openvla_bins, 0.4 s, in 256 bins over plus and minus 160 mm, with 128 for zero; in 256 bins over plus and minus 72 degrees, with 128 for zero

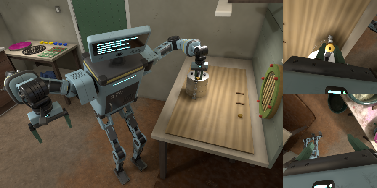R -352 156 762, 7 81 58, -79 40 -46, 110. L 422 -121 1386, 8 81 58, -97 -8 24, 27. Base. Camera 973, -7 -81 -58

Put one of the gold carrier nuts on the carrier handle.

128 128 128 128 128 128 255 126 111 136 128 123 124 0 128 128 128
